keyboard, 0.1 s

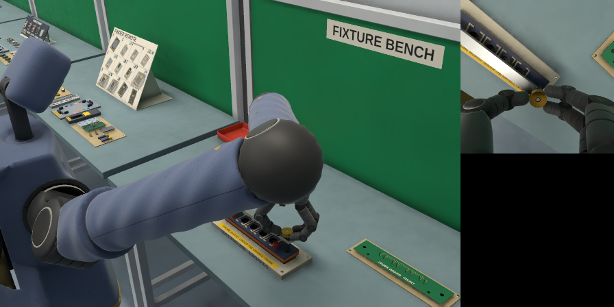R 99 832 1054, 0 100 0, 95 0 -30, 23, tips 0 -24 159, 15 21 159, -15 21 160. Base. Camera 927, -3 49 87, 100 5 0

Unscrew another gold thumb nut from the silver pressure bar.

> e10 z4
